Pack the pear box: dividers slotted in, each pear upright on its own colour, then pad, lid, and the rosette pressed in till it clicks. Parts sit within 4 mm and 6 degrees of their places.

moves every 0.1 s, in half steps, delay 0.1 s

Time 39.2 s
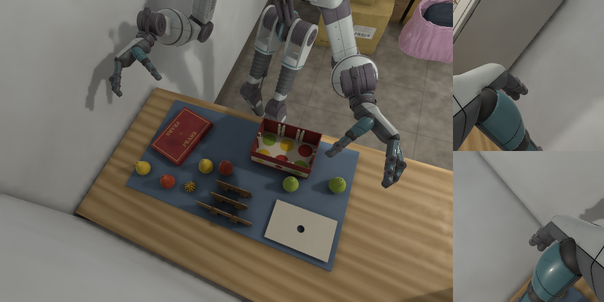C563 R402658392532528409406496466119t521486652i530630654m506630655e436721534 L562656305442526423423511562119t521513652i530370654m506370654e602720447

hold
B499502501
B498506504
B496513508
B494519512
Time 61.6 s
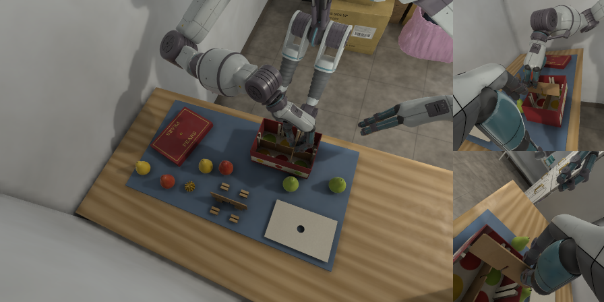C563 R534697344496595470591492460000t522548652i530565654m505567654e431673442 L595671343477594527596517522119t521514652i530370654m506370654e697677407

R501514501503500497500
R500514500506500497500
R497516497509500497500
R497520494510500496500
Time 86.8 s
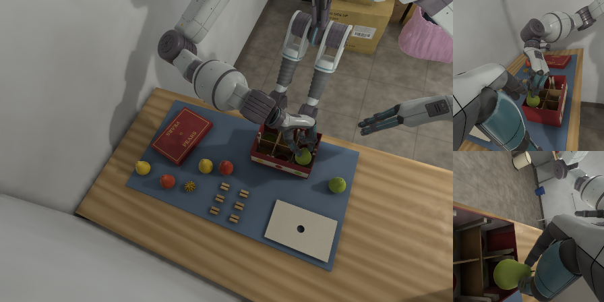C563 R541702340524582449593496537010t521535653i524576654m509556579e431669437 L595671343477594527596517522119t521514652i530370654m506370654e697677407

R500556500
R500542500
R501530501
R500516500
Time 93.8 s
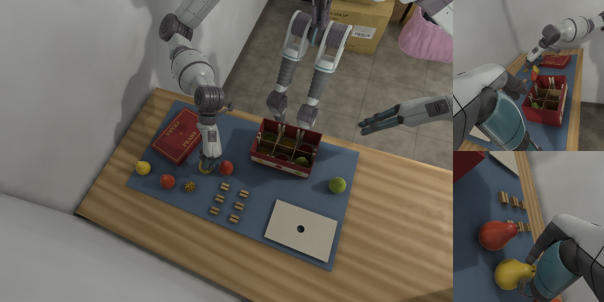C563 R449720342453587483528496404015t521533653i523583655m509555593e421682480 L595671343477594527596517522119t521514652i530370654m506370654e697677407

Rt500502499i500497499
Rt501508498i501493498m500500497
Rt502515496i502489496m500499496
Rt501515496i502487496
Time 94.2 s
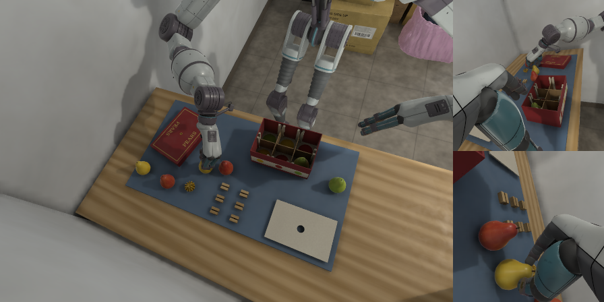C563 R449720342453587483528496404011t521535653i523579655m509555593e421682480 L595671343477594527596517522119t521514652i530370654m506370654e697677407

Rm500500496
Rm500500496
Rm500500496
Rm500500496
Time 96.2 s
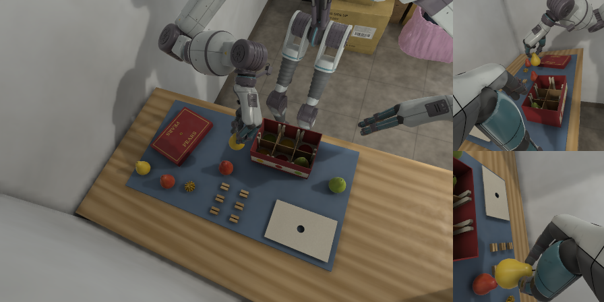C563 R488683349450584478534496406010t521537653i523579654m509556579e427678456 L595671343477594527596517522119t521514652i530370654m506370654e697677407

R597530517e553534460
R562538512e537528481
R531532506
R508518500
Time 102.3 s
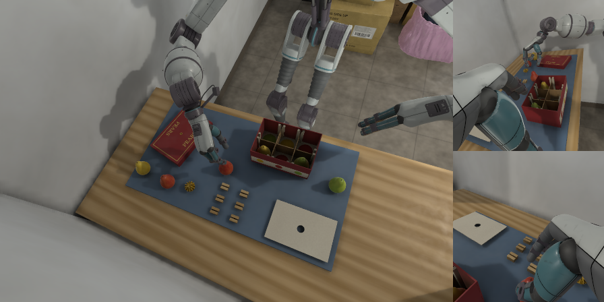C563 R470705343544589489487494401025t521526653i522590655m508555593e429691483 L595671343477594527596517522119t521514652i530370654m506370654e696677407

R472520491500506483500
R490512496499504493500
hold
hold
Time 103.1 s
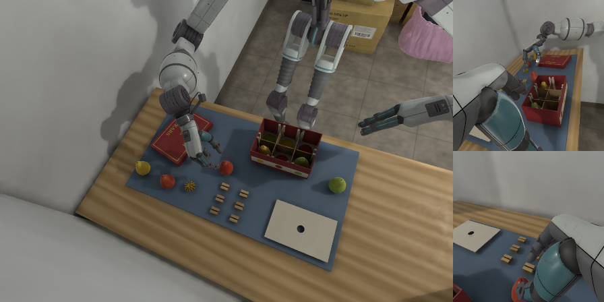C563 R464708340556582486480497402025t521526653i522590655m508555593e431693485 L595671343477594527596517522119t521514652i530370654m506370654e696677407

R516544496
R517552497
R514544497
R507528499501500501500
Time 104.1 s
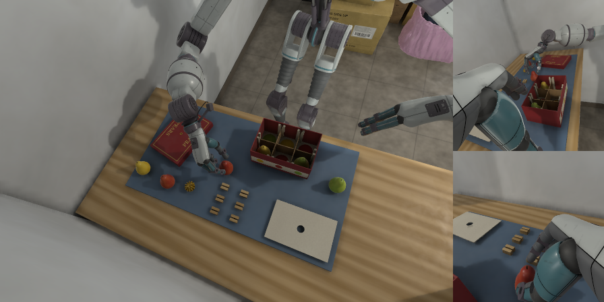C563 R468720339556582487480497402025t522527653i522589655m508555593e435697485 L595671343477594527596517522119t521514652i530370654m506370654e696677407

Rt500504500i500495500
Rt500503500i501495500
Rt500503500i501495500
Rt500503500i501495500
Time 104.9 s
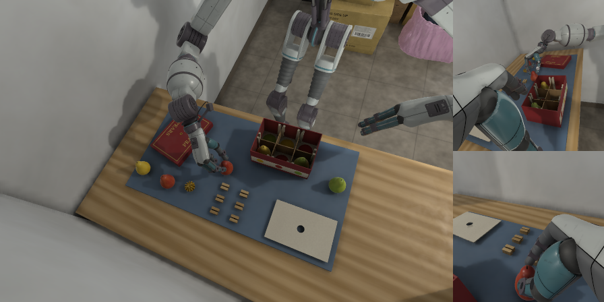C563 R468720339556582487480497402012t522534653i523579655m508555593e435697485 L595671343477594527596517522119t521514652i530370654m506370654e696677407

Rt501511497i502490496m501499496
Rt501512497i502489496
Rt501513497i502488497m500500496
Ri501488497m500500496
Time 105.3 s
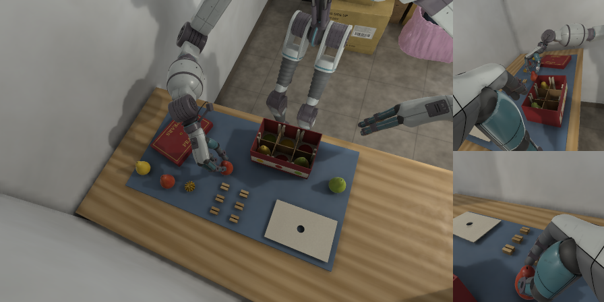C563 R468720339556582487480497402009t522535653i524577654m509554589e435697485 L595671343477594527596517522119t521514652i530370654m506370654e696677407

Rm500500496
Rt501513497m500500496
Ri502487497m500500496
R500496500m500500496
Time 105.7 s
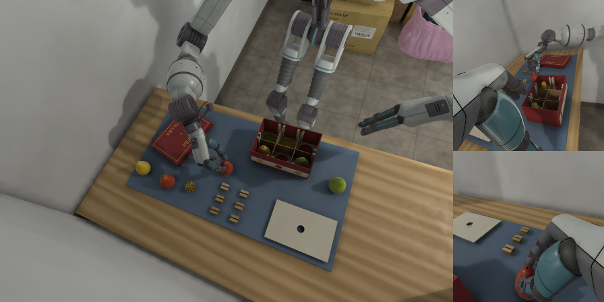C563 R468720339556582487480497402009t521536653i524577655m509554584e435697485 L595671343477594527596517522119t521514652i530370654m506370654e696677407

R500488500i502487496m500500496
R500474500
R500458500500498500500m500501498
R504434501500496500500
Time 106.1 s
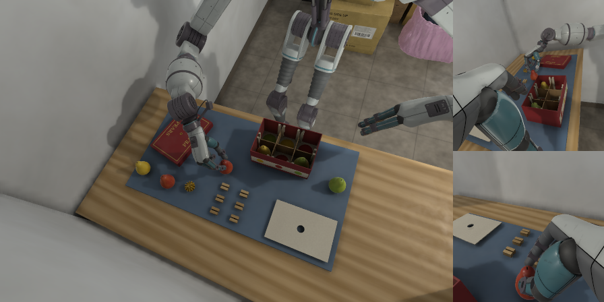C563 R468718339556582487480497402009t521536653i524577655m509554580e434697485 L595671343477594527596517522119t521514652i530370654m506370654e696677407

R511414500500492500500
R530398505501488499500
R549396508500484497500
R573406512500482497500
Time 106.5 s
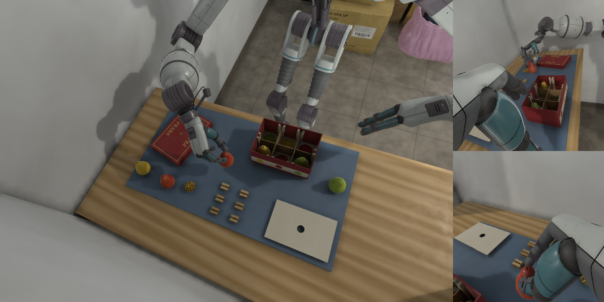C563 R472698340557582490487497401009t521536653i524577655m509555579e430692480 L595671343477594527596517522119t521514652i530370654m506370654e697677407

R593422516500480497500
R609440517503478497500
R613458519503476497500t503513496m500501500
R619476519500476497500
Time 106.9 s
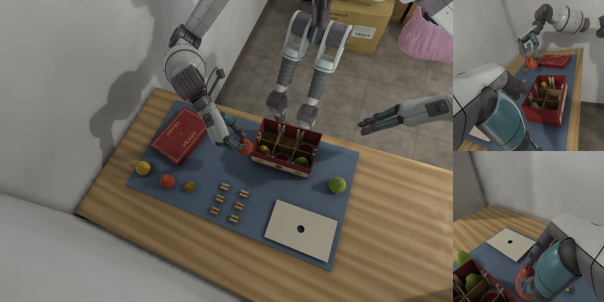C563 R491683344558581499501498400009t521536653i524577655m509555579e430689472 L595671343477594527596517522119t521514652i530370654m506370654e697677407

R620488520500476497500
R624496522501476496500
R621504522501478496500
R621516522500480497500
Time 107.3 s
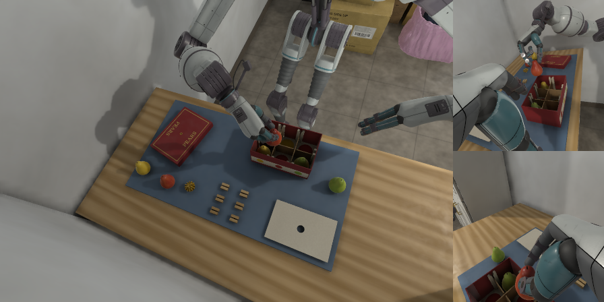C563 R517681349559580509518498402010t521536653i524577655m509556579e436692463 L595671343477594527596517522119t521514652i530370654m506370654e697677407

R617524520500482497500
R607530519500486497500
R592534517500488497500
R561532511
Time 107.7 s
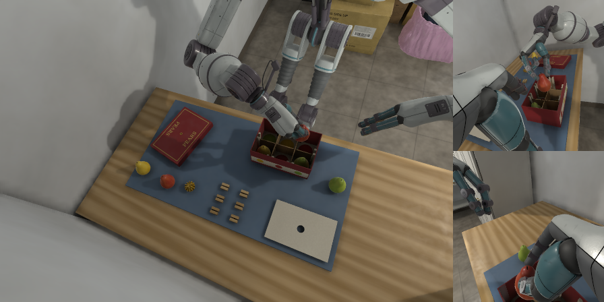C563 R538686353559579516528498404010t521536653i524577655m509556579e445697456 L595671343477594527596517522119t521514652i530370654m506370654e697677407

R532526505499496499500
R511514503
R503506500
hold
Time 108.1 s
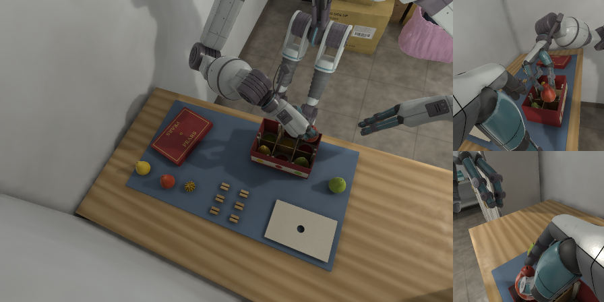C563 R547691354559579518532497405010t521536653i524577655m509556579e450700456 L595671343477594527596517522119t521514652i530370654m506370654e697677407

R500500500
R500500500
R500510500501500501500
R500522500503498500500
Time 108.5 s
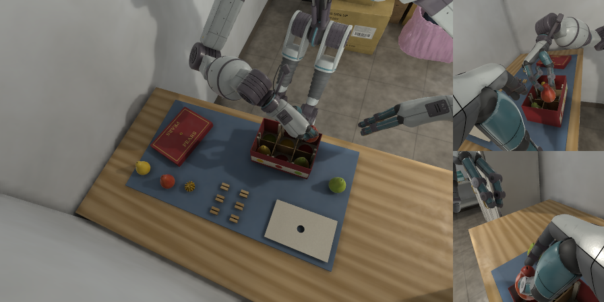C563 R547691354559579517532497405010t521536653i524577655m509556579e450700456 L595671343477594527596517522119t521514652i530370654m506370654e696677407

R501542499
R500558497
R500568500501500501500
R499570501
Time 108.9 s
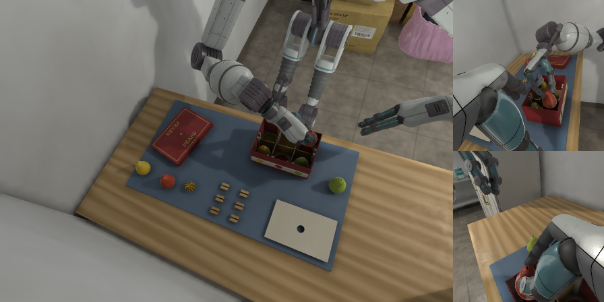C563 R547701354559579519533498406010t521536653i524577655m509556579e451702459 L595671343477594527596517522119t521514652i530370654m506370654e696677407

R500566500
R500558500
R500544500
R499530501
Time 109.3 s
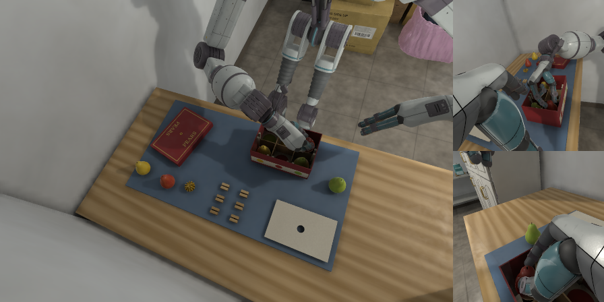C563 R547714354558579520533499406010t521536653i524577655m509556579e453706463 L595671343477594527596517522119t521514652i530370654m506370654e696677407

R500516500
R500506500
hold
hold
R500504500
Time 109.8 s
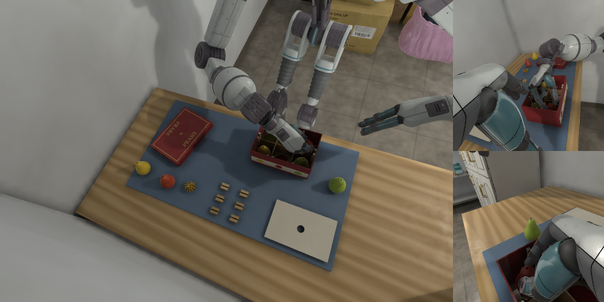C563 R547717354558579519533499406010t521536653i524577655m509556579e454707465 L595671343477594527596517522119t521514652i530370654m506370654e696677407

R500508500
R500510500500502500500
R500506500t502510498i501491498
Rt501503499i501497499
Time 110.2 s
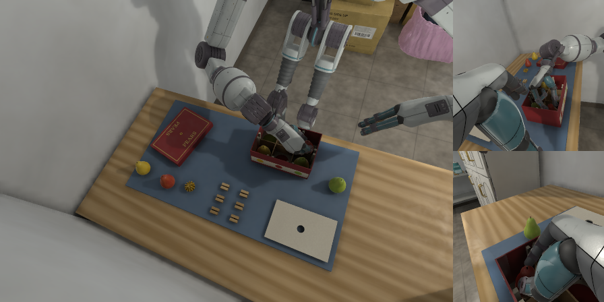C563 R547719354558579519532499405010t521536653i524577655m509556579e454707466 L595671343477594527596517522119t521514652i530370654m506370654e696677407

Rt500499500i500501500
hold
Rt500499500
Ri500501500
Rt500497500i499503500
hold
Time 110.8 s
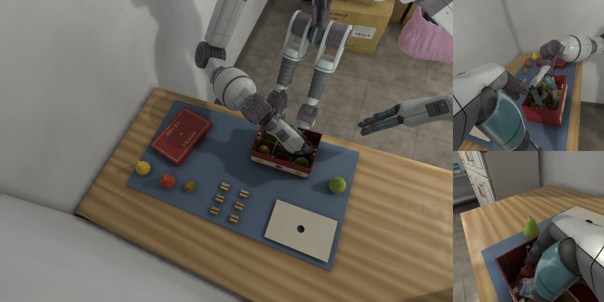C563 R547719354559579519532499405014t521533653i524579655m509556579e455707466 L595671343477594527596517522119t521514652i530370654m506370654e696677407

hold
Ri500503500m500499505
Rt500501500m500498509
Rm500497507
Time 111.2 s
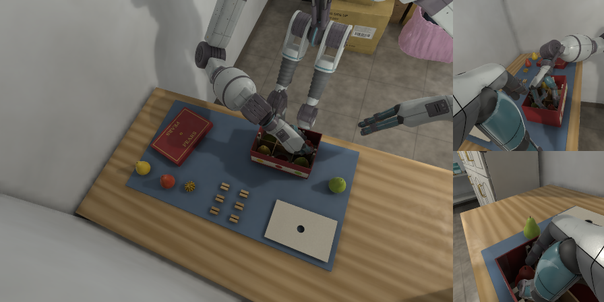C563 R547719354559579519532499405017t521531653i523583655m509555581e455707466 L595671343477594527596517522119t521514652i530370654m506370654e696677407

Rm500498505
Rm500499504
Rm500500503
R500498500m500500503
R500488500m500501502e490494496
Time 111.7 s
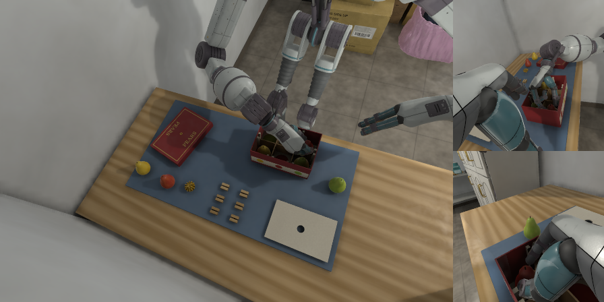C563 R547719354559579519532499405016t521532653i523584655m509553589e455707466 L595671343477594527596517522119t521514652i530370654m506370654e696677407

R500474500m500501502
R499454501
R501438499499498501500m500501501
R510428485496494504500
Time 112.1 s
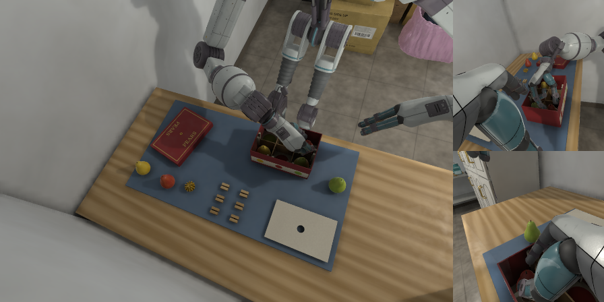C563 R547715354559579519532499405016t521532653i523584655m509553592e453706464 L595671343477594527596517522119t521514652i530370654m506370654e697677407

R523430466491486511500t500498501i499502500
R541448441484474521500t500494501i499506500
R555466422477464528500
R562482415473458532500
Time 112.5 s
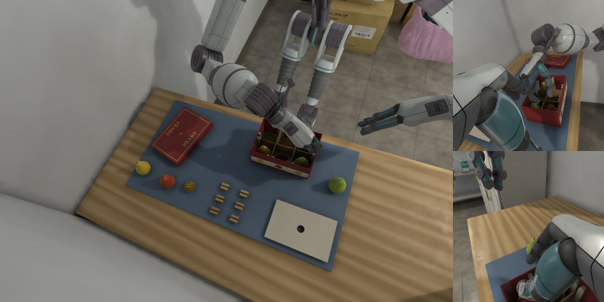C563 R551700348550585519541495409019t521530653i522586655m509554592e453699449 L595671343477594527596517522119t521514652i530370654m506370654e697677407

R559492417471458534500
R556500423470458532500
R555508424470460532500
R552520427473464529500
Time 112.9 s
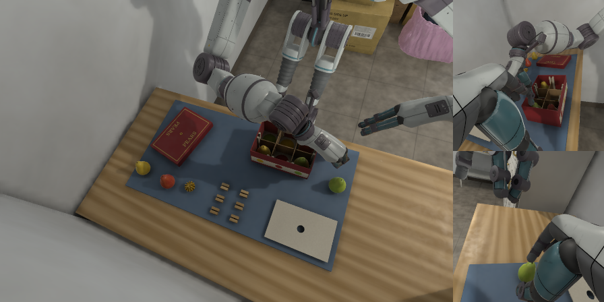C563 R562699330524596512568492427025t521526654i522590655m509554592e461686424 L595671343477594527596517522119t521514652i530370654m506370654e697677407

R548530434477470525500
R533534457483480517500e522464459
R516530479490488510500e493464476
R500518494e486478491
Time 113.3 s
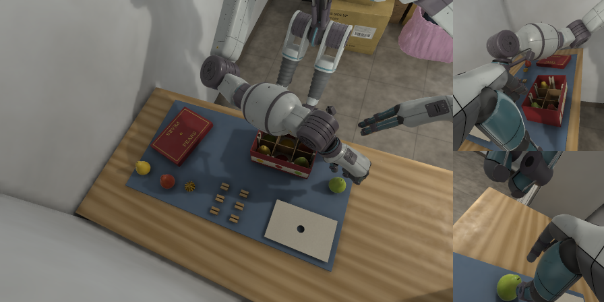C563 R570704318506600501583495444025t521526654i522590655m509554593e470676410 L595671343477594527596517522119t521514652i530370654m506370654e697677407

R497508500e492494500
hold
R501500501499500499500
hold
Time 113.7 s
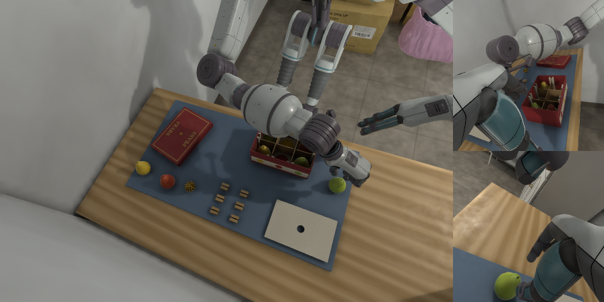C563 R571707316503600498585496447025t521526654i522590655m509554593e469673408 L595671343477594527596517522119t521514652i530370654m506370654e696677407

R500502500
R500514500
R500530500
R500546500
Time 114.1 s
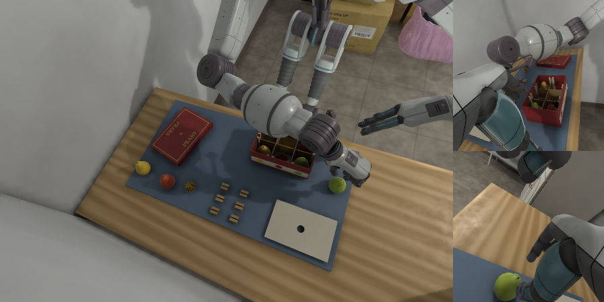C563 R571708316504600498585496447025t521526654i522590655m509554593e469674409 L595671343477594527596517522119t521514652i530370654m506370654e697677407

R500554500
R501548501
R501532499
R500514500
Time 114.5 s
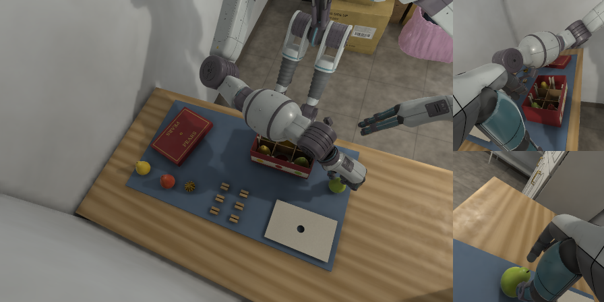C563 R571718316504600498585496447025t521526654i522590655m509554593e470678411 L595671343477594527596517522119t521514652i530370654m506370654e697677407

hold
hold
Rt500505500i500497500
Rt500508500i500494500
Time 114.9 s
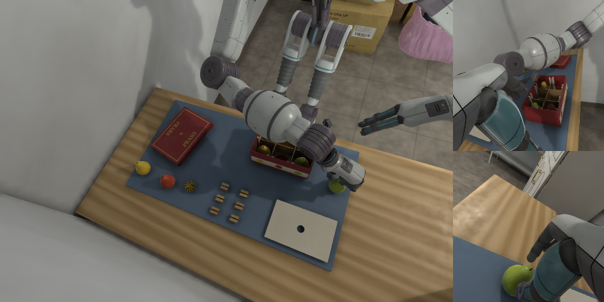C563 R571719316504600498585496447025t521526654i522590655m509554593e470679412 L595671343477594527596517522119t521514652i530370654m506370654e697677407

hold
Rt500506500i501494500
Rt500505500i501494500
Rt500505500i501494500
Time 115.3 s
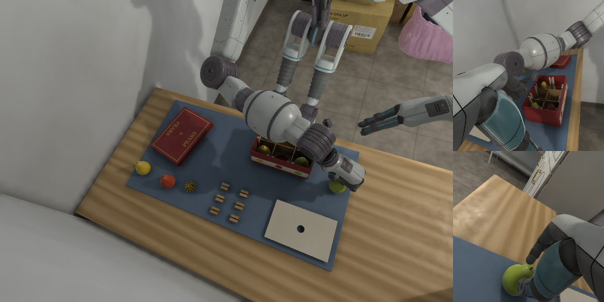C563 R571719316504600498585496447016t521533654i523585655m509554592e470679412 L595671343477594527596517522119t521514652i530370654m506370654e697677407

Rt500500499i501494500
Rt500506498i500495498
Rt501512497i501491497m500500496
Rt502517496i502488496
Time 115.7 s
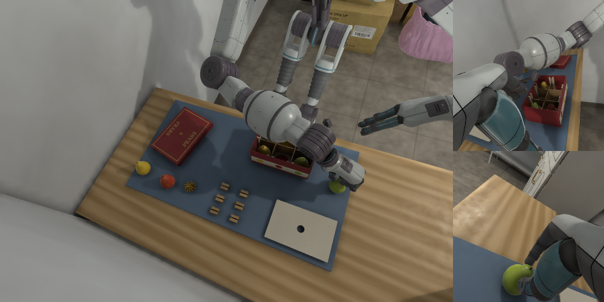C563 R571719316504600498585495447011t521534654i523579655m509554593e470679412 L595671343477594527596517522119t521514652i530370654m506370654e697677407

Rm500500496
Ri502487496m500500496
Rm500500496
Rm500500496
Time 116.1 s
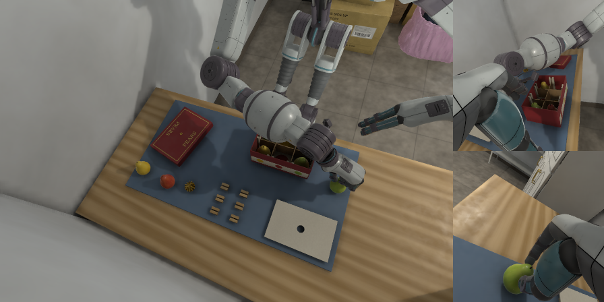C563 R571719316504600498585496447009t521538653i524579655m509554588e470679412 L595671343477594527596517522119t521514652i530370654m506370654e697677407

Rm500500496
hold
R500496500m500500496
R500488500
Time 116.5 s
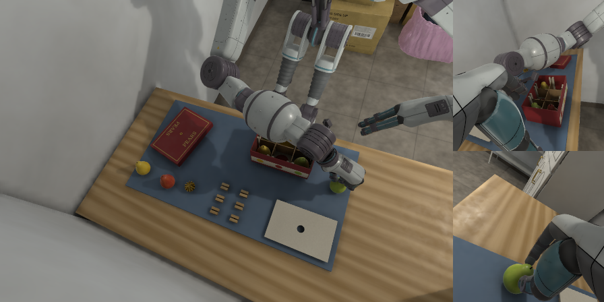C563 R571719316504600498585496447009t521537653i523579654m509555583e470679412 L595671343477594527596517522119t521514652i530370654m506370654e697677407

R500474500
R500462500m500501498
R497440503500504500500
R493418507501510501500
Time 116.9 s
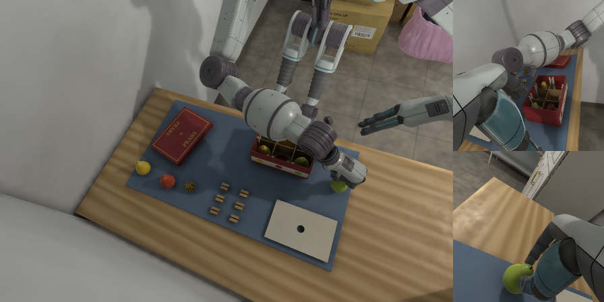C563 R571715316504600498585495447009t521537653i523579654m509555580e470677411 L595671343477594527596517522119t521514652i530370654m506370654e697677407

R479400518501516501500
R467396532503520500500e455462499
R448406547504522501500
R435418560503524503500
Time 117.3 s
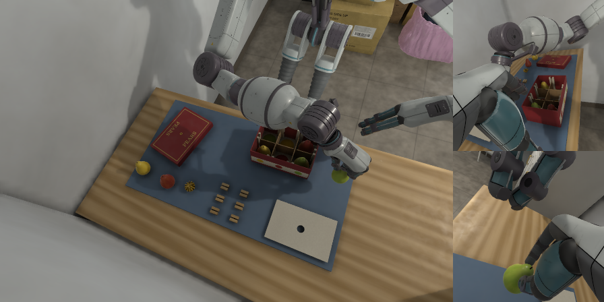C563 R567696320503600498579496439009t521537653i523579654m509556579e464671410 L595671343477594527596517522119t521514652i530370654m506370654e696677407

R423440570503528503500
R417456575504530501500
R413474579506530503500
R410486582506528503500
